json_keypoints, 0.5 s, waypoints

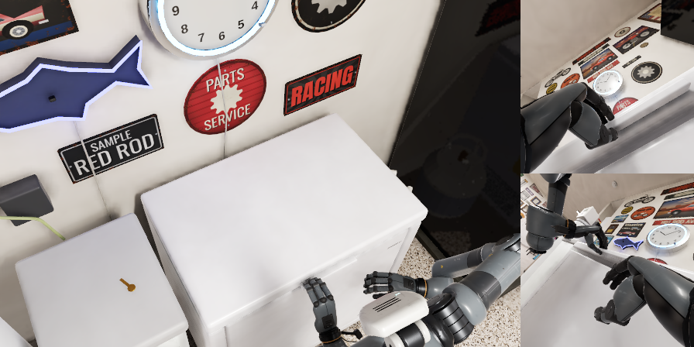R 319 -271 69, 46 66 -59, 34 48 81, 46, tips 16 15 124, 26 78 124, 6 78 124, -15 78 121. L 390 -79 207, 98 -13 -13, -13 0 -99, 13, tips 16 -24 124, 24 -54 123, 6 -54 124, -13 -54 121. Camera -89 385 1599, 53 -30 -80, -49 -87 0
{"right": {"points": [263.8, -350.4, 140.1, 307.8, -287.2, 42.2, 330.6, -255.2, 95.7], "thumb": [16.3, 15.1, 123.6], "index": [26.4, 77.8, 124.4], "middle": [5.6, 78.1, 124.5], "ring": [-15.4, 78.1, 121.0]}, "left": {"points": [271.8, -63.0, 222.0, 387.6, -78.7, 190.0, 392.0, -78.7, 223.1], "thumb": [16.4, -24.2, 123.6], "index": [24.1, -53.8, 123.1], "middle": [5.6, -54.3, 123.9], "ring": [-13.2, -54.3, 120.9]}}

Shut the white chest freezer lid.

{"right": {"points": [264.4, -350.0, 139.9, 308.2, -286.9, 41.8, 331.2, -254.6, 95.6], "thumb": [16.4, 14.8, 123.6], "index": [26.2, 77.4, 124.4], "middle": [5.6, 78.2, 124.4], "ring": [-15.3, 77.8, 121.0]}, "left": {"points": [277.1, -64.2, 187.4, 394.8, -77.8, 165.9, 396.7, -77.6, 186.1], "thumb": [18.1, -42.7, 119.4], "index": [23.2, -47.0, 120.6], "middle": [5.6, -48.5, 121.8], "ring": [-13.3, -50.6, 119.4]}}
